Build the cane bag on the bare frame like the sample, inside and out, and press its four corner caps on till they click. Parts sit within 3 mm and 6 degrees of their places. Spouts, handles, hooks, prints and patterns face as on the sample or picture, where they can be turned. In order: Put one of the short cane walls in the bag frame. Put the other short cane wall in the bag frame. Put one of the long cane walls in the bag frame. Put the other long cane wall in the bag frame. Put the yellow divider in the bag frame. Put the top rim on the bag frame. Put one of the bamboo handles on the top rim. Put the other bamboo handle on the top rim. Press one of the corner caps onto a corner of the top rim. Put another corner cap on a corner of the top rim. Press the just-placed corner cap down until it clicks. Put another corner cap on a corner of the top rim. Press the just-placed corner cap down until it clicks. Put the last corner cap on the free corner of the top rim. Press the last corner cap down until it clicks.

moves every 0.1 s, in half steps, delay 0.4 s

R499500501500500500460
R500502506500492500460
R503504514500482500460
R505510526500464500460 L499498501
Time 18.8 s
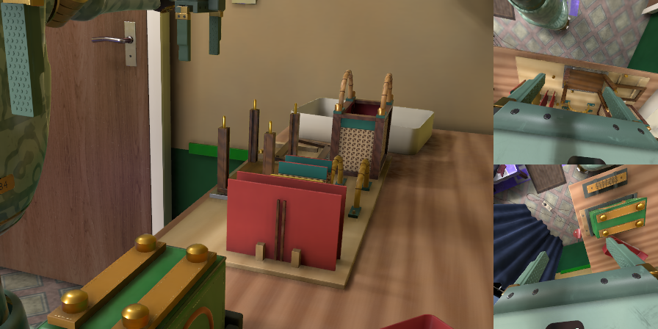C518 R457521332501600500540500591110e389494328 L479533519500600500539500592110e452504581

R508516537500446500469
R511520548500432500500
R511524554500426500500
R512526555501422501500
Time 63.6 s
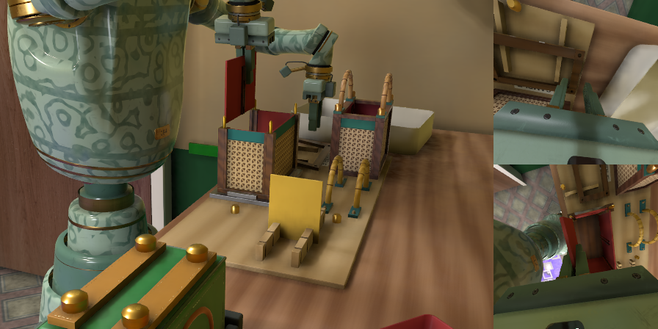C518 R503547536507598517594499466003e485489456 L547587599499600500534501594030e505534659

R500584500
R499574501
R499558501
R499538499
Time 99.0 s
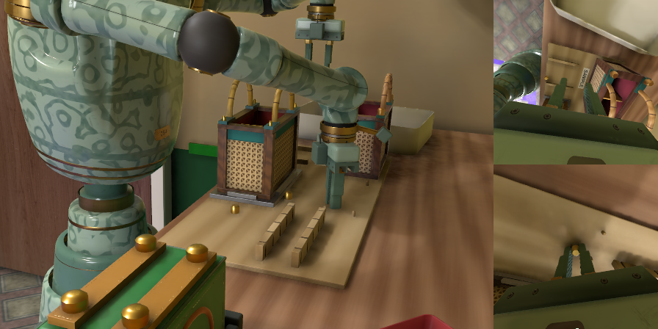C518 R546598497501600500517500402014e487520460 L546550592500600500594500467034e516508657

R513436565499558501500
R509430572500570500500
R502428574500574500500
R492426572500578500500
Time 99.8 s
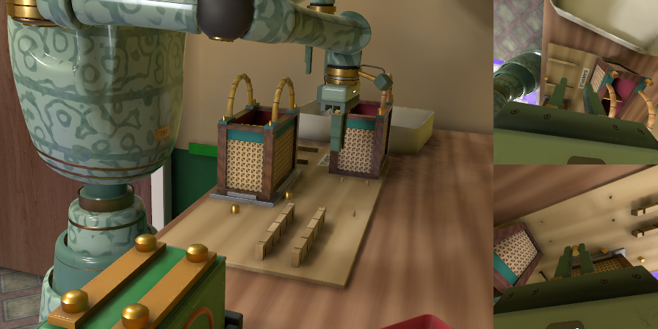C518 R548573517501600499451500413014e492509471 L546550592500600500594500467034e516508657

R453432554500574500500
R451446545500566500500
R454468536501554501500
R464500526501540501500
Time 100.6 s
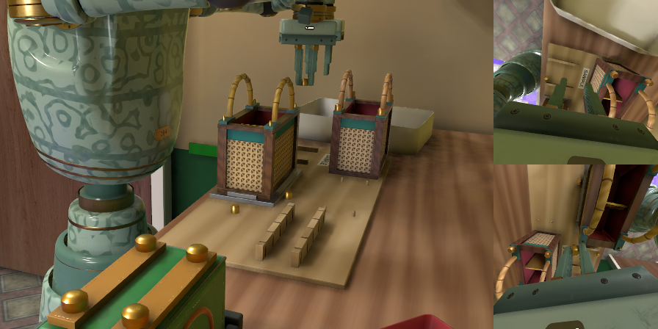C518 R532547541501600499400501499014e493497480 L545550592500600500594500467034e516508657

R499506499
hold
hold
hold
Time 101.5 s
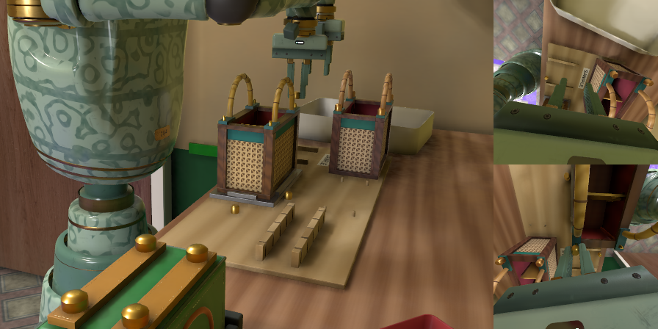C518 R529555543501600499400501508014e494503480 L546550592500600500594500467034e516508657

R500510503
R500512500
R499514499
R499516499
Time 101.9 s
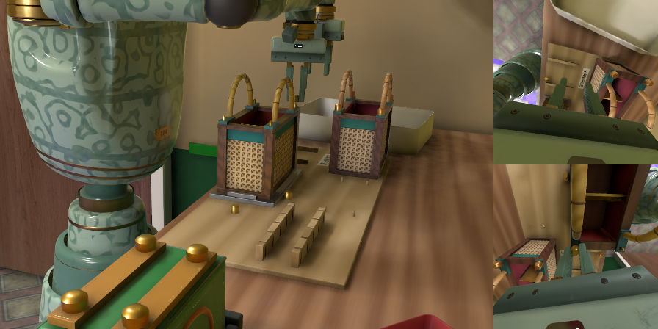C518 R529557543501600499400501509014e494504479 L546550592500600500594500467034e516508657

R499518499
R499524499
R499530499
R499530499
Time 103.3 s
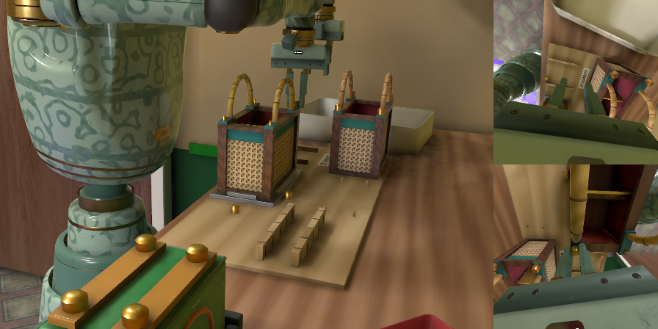C518 R529560543501600500400501509014e494506480 L545551592500600500594500467034e516508657

R499500499499500501509
hold
R499498499
R499496499500500500509
R499492499500500500509
R497490500500500500509
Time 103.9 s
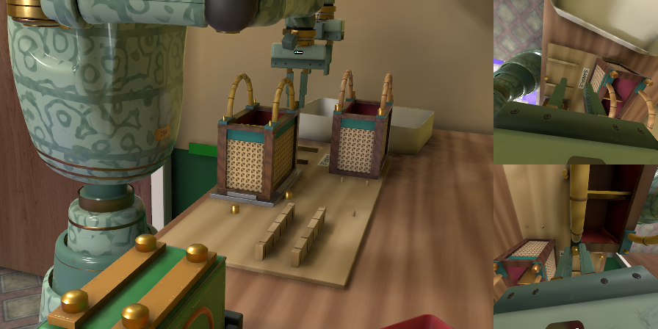C518 R529560543501600499400501509015e494506480 L546550592500600500594500467034e516508657

R499492501500500500509
R499494501500500500509
R500496500500498500509
R500496500500498500509
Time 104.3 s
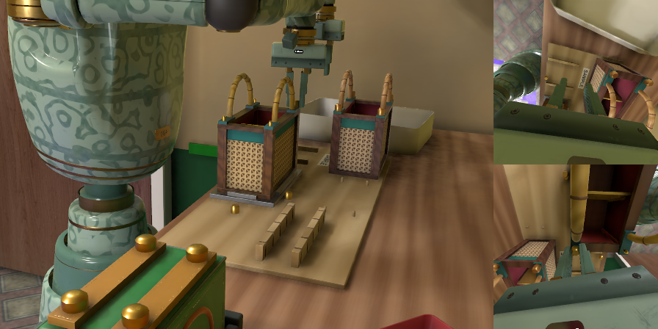C518 R529559543500600499400500509015e494506480 L546550592500600500594500467034e516508657

hold
hold
R499500501500500500490
R499502501500500500519
R499502501
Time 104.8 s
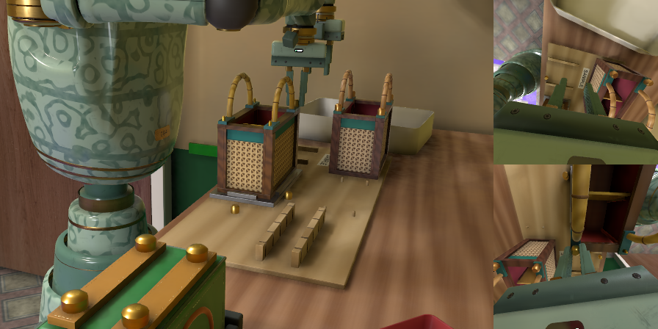C518 R529559543500600499400500508015e494505480 L546550592500600500594500467034e516508657

hold
hold
R500498500
R499484499
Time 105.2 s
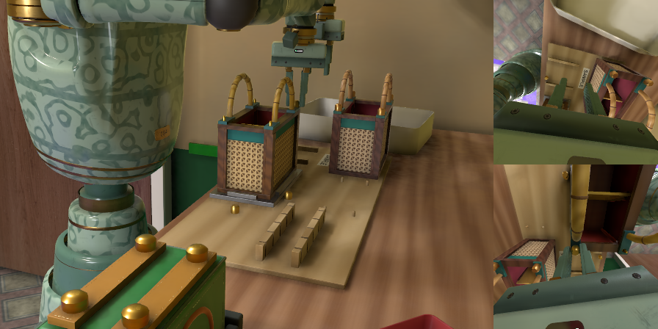C518 R529559543500600499400500508032e494505480 L546550592500600500594500467034e516508657

R497464497
R496442493
R490430484500498500500
R482426467500496500500
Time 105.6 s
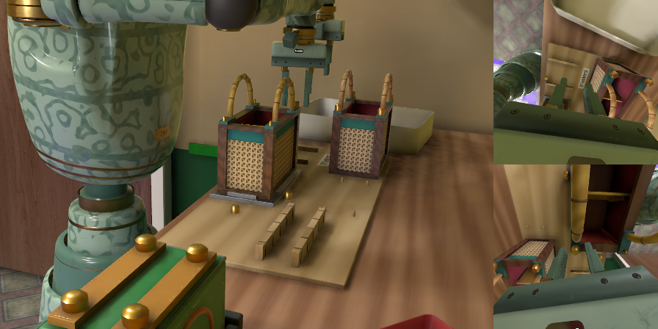C518 R529559543500600499400500508034e494505480 L546550592500600500594500467034e516508657

R472432449500494500500
R461450432500490500500e478476426
R455470419500488500500e472490413
R450486409499488501500e463498405
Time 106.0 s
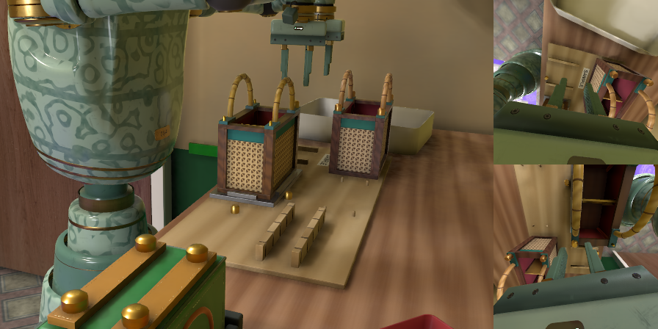C518 R528546540500600499400500507034e493498478 L546550592500600500594500467034e516508657

R449500407499488501500
R448512406500488503500
R448520409500488503500
R449530410499488501500
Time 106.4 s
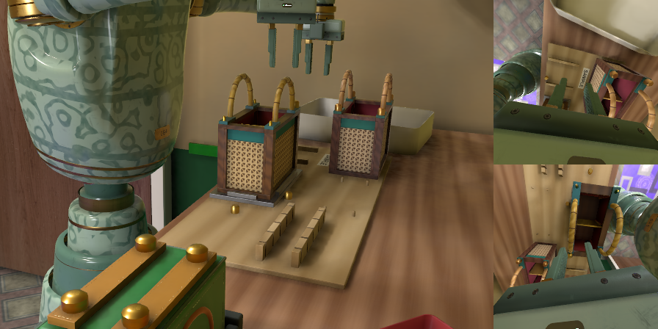C518 R519536525502600499400502500034e488492462 L546550592500600500594500467034e516508657

R450542414499488501500
R457560427499490501500
R466578439499492501500
R475590457499494501500
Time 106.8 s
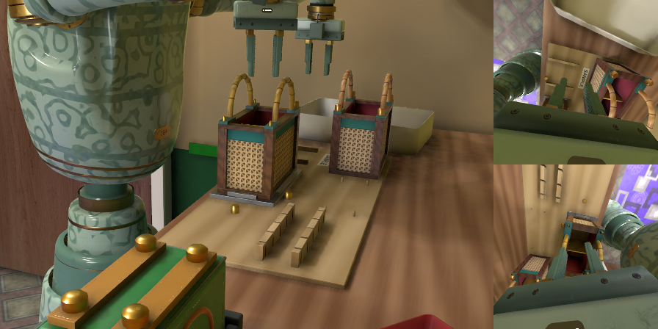C518 R509539504501600500400501491034e478494442 L546550592500600500594500467034e516508658

R483598474
R489604486500498500500
R494600494
R497592497500500500500
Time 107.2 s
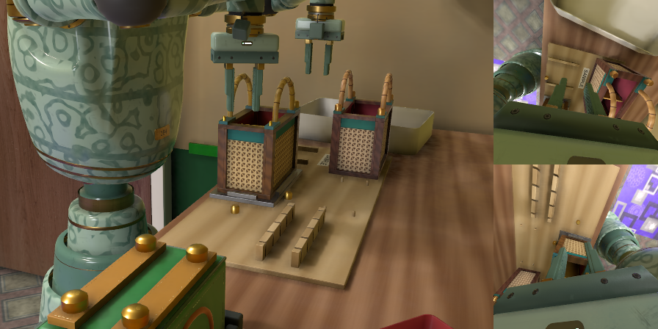C518 R501554489501600499401501484034e465501428 L545550592500600500594500467034e516508658

R497578500
R499556501
R499534501
R499518501
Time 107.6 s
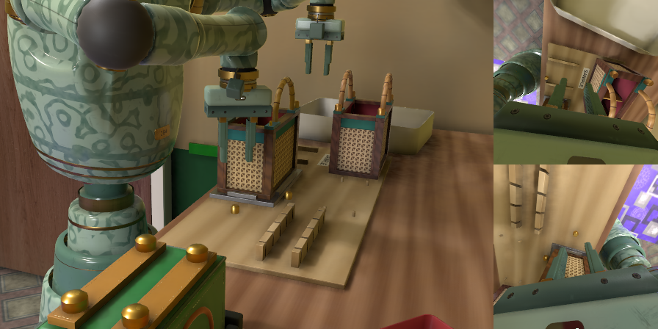C518 R499576486500600499402500482034e460514425 L546550592500600500594500467034e516508657

hold
hold
R500498500
hold
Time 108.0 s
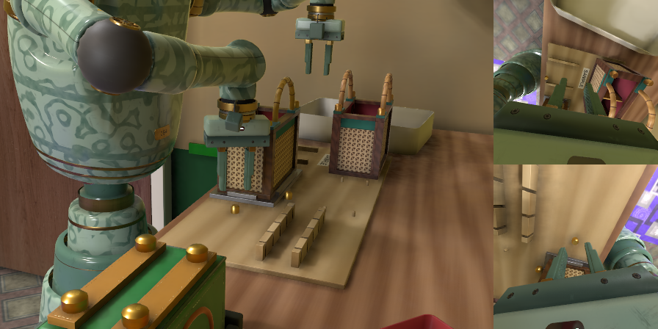C518 R499587486500600499402500483034e460522426 L546550592500600500594500467034e516508657

hold
R500510500
R501522501
R501532501
R501538501
R499534501501500499500
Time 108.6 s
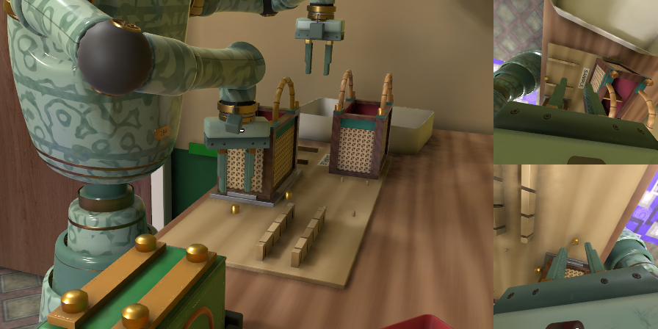C518 R499588486501600499402500483034e460522426 L546550592500600500594500467034e516508657

R499524499
R499510499
hold
R499500501500500500466
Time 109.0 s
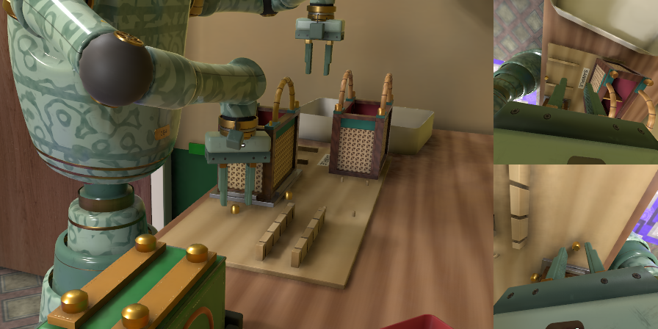C518 R499595487500600499402500483034e460526428 L546550592500600500594500467034e516508657

hold
R500498500
hold
hold
hold
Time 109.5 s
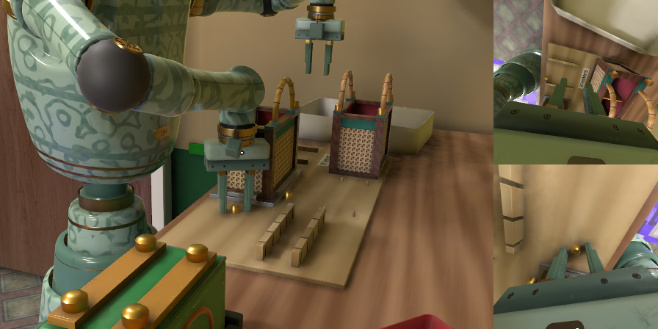C518 R499598487501600500402501483034e459528428 L546550592500600500594500467034e516508657

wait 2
R500488500 L490510496501496499500
R499474501 L480522491503490500500
R497458503 L465538487506484500500
R496442507500502500500 L454552484509480497500
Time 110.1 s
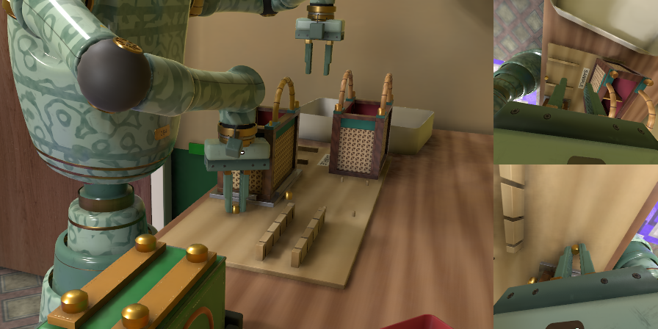C518 R499598486501600500402501483015e459528428 L546550592500600500594500467034e516508657

R496424513500504500500 L444564477510476496500
R496410515499506501500 L438570474511472497500
R494402520499508501500 L441564476510474499500
R493402527501510501500 L449556479508476500500
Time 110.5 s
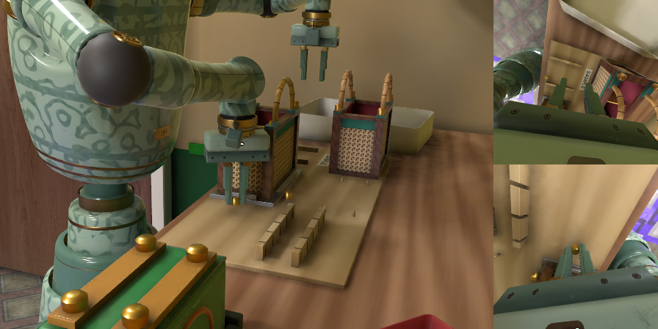C518 R499592487501600500402501483015e459525427 L541555591500600503596500474034e517509657

R487408538501514501500 L451552481510478502500
R484420549499518501500 L449552482510480504500
R482442556499520501500 L451554481508478503500
R482464559500520500500 L454552481508478500500
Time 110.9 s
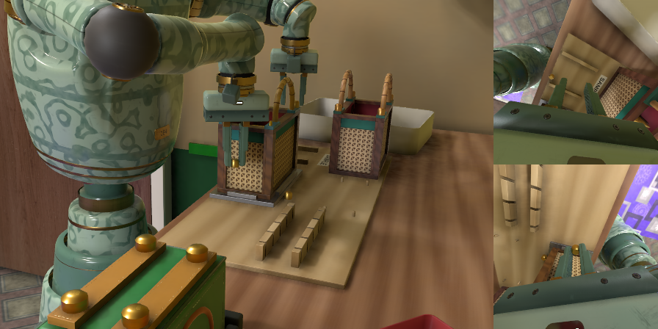C518 R498573490501600499401501487015e463516427 L529570585501599511600499492034e521515652

R487484546500516500500 L463540485507484499500
R490494532501510501500 L476526490503490497500
R494500517501506501500 L487512496
hold
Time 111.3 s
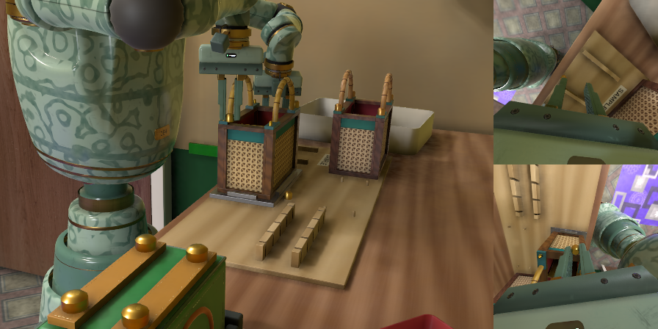C518 R495556500501600499400501500015e470508433 L518582581497598518600501509034e526522643

hold
L500500500
hold
hold
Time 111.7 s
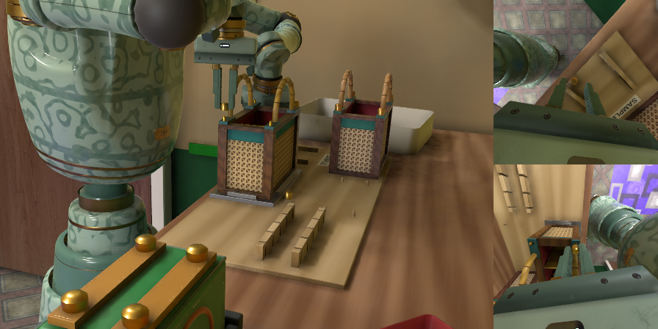C518 R492554508500600499400500509015e475509438 L513588579497598521598499518034e527527638

hold
R500506500
R500510500
R500510500
R499508501
R500508503
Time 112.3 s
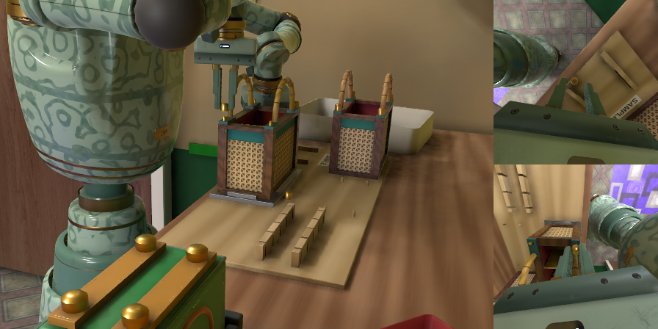C518 R492554508500600499400500509015e475509438 L513588579497598521598499518034e527527638

R500510503
R499512501
R500514500
R500518500
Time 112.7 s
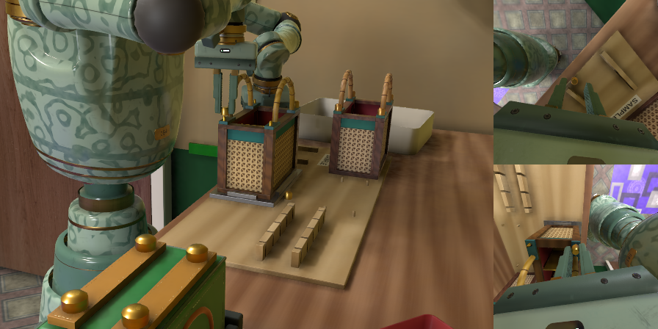C518 R493557508500600499400500509015e475510438 L513588579497598521598499518034e527527638

R500522500
R500528500
R500534500
R500532500
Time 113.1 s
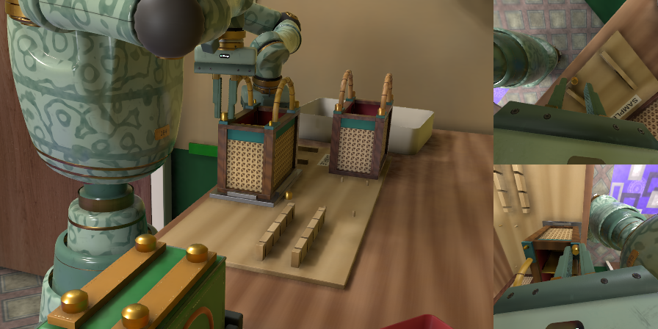C518 R493559508500600499400500509015e475512439 L512588579497598521598499518034e527527638

hold
hold
R500520500
R500514500
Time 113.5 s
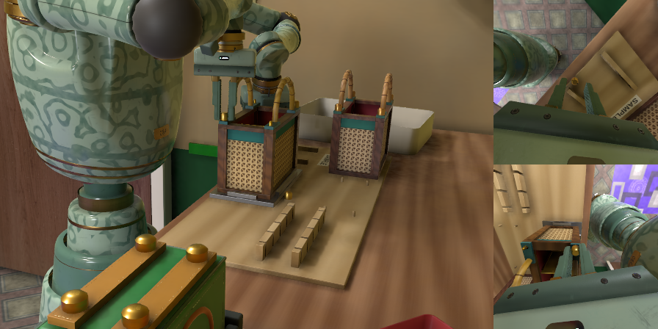C518 R493560508501600499400501509015e475512438 L512588579497598521598499518034e527527638

R500506500
R500502500
R500500500
hold
hold
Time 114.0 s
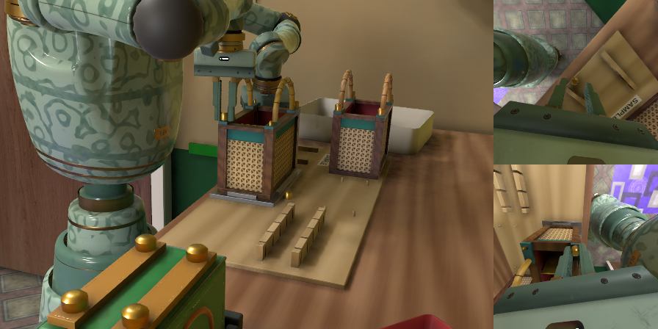C518 R493560508500600499400500509014e475512438 L512588579497598521598499518034e527527638

R500500500500500500509
hold
R500498500500500500509
R500496500499500499509
R500492500499500499509
R500492500500500500509
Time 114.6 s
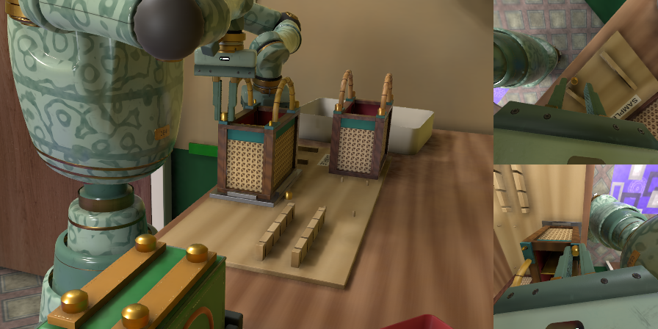C518 R493560508500600499400500509015e475512438 L512588579497598521598499518034e527527638

R500496500500500500509
R500498500500500500509
hold
R499498501500500500509
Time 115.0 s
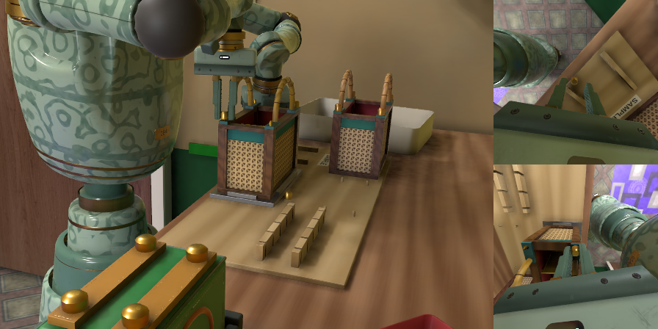C518 R493559508500600499400501509015e475512439 L513588579497598521598499518034e527527638

hold
hold
R500506500501500499490
R500512500501500499510
R500508500500500500507
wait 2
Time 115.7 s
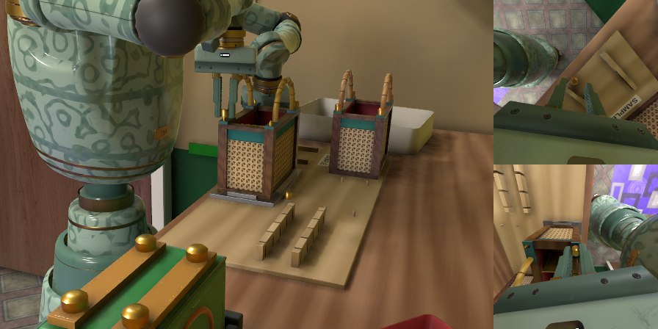C518 R493558508500600499400500509015e476511439 L513588579497598521598499518034e527527638

R497498500
R497492500
R499484499
R499482499
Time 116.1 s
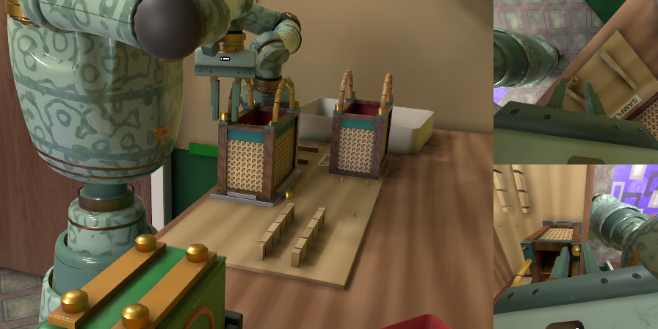C518 R493560508500600499400501509025e475512439 L513588579497598521598499518034e527527638

R500484500
R500490500
hold
hold
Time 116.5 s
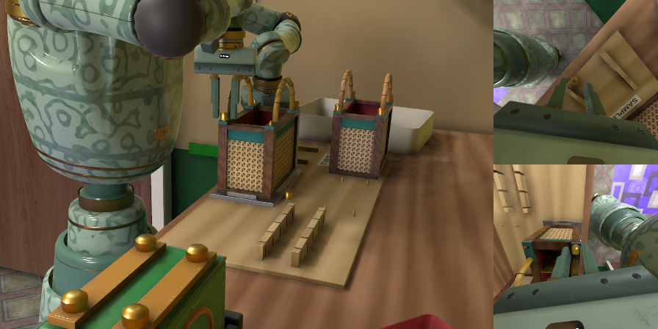C518 R493558508500600499400501509022e475511438 L513588579497598521598499518034e527527638

R500498500500500500478
hold
hold
R497500500
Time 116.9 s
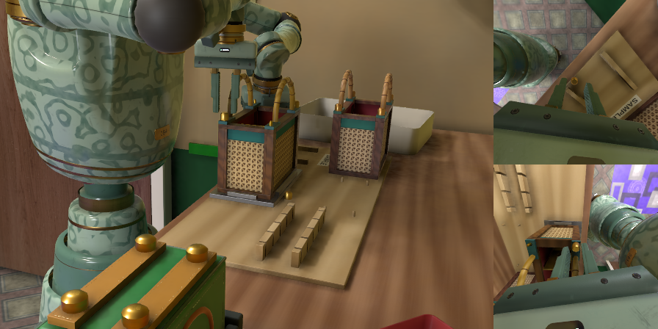C518 R493556508501600499400501509022e475510438 L513588579497598521598499518034e527527638

R497502500
R500506500
R500512500
R500518500
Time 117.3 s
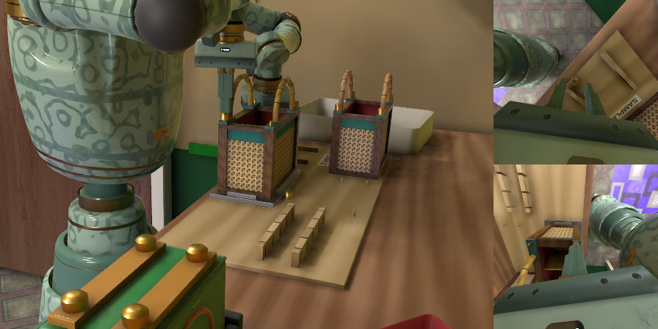C518 R493556508500600499400501509000e475510438 L513588579497598521598499518034e527527638

R500524500
R500530500
R500536500
hold
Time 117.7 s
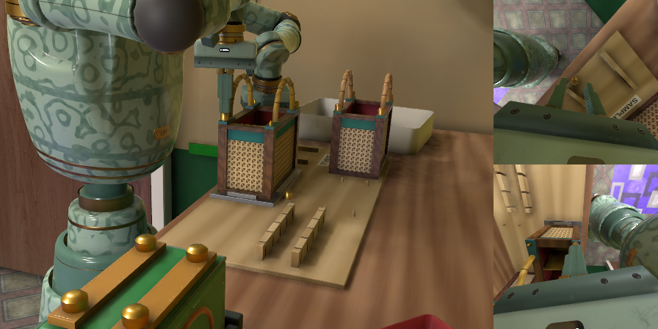C518 R493556508501600499400501509000e475510438 L512588579497598521598499518034e527527638

hold
R500524500
R499514499
R500504500
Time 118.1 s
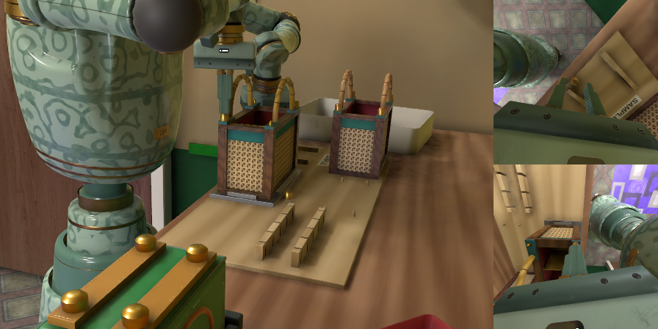C518 R493557508501600499400501509000e475510438 L512588579497598521598499518034e527527638

R500494500500500500522
R500494500500500500500
hold
hold
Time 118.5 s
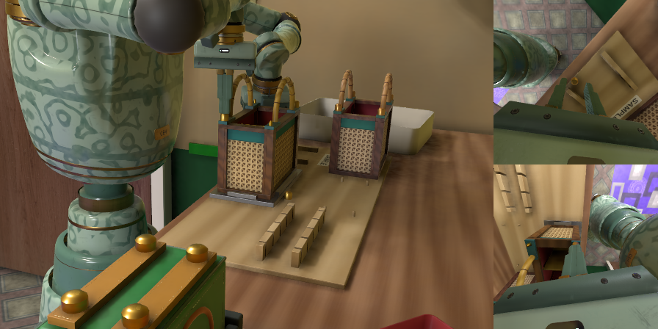C518 R493556508501600499400501509000e475510438 L512589579497598521598499518034e527527638

hold
R499508499
R499516499
R500518500
R500516500
